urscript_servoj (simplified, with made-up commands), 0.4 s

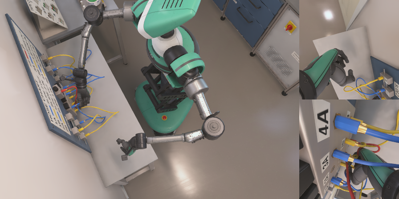R joints 96 31 -112 83 -79 26 -22, 612 20 918, 43 88 -19, 4 -23 -97, 0, tips 15 38 107, 18 54 110, 6 45 62, -11 43 55, -22 42 51. L joints 105 87 -106 112 -88 58 -46, 492 329 968, 47 -72 -50, 0 -57 82, 14, tips 18 -27 107, 18 -67 108, 6 -44 74, -10 -40 66, -21 -39 60. Torso joints 267. Base. Camera 428 619 2209, -15 -33 -93, -88 47 -2
right: servoj([1.6738, 0.5327, -1.9592, 1.4563, -1.3855, 0.4556, -0.3796])
right: rq_move(255)
right: set_thumb([0.015, 0.038, 0.107])
right: set_index([0.018, 0.054, 0.110])
right: set_middle([0.006, 0.045, 0.062])
right: set_ring([-0.011, 0.043, 0.055])
right: set_little([-0.022, 0.042, 0.051])
left: servoj([1.8348, 1.5246, -1.8506, 1.9533, -1.5407, 1.0087, -0.7970])
left: rq_move(219)
left: set_thumb([0.018, -0.027, 0.107])
left: set_index([0.018, -0.067, 0.108])
left: set_middle([0.006, -0.044, 0.074])
left: set_ring([-0.010, -0.040, 0.066])
left: set_little([-0.021, -0.039, 0.060])
set_torso([0.267])
set_base([0.000, 0.000, 0.0000])

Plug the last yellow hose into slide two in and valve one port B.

right: servoj([1.6928, 0.5546, -1.9550, 1.4812, -1.3931, 0.4638, -0.3823])
right: set_thumb([0.021, 0.061, 0.090])
right: set_index([0.024, 0.029, 0.089])
right: set_ring([-0.010, 0.043, 0.056])
right: set_little([-0.022, 0.042, 0.050])
left: servoj([1.8347, 1.5244, -1.8508, 1.9562, -1.5436, 1.0089, -0.7932])
left: set_thumb([0.017, -0.027, 0.107])
left: set_middle([0.006, -0.043, 0.075])
left: set_ring([-0.010, -0.041, 0.065])
set_base([0.001, 0.000, -0.0001])
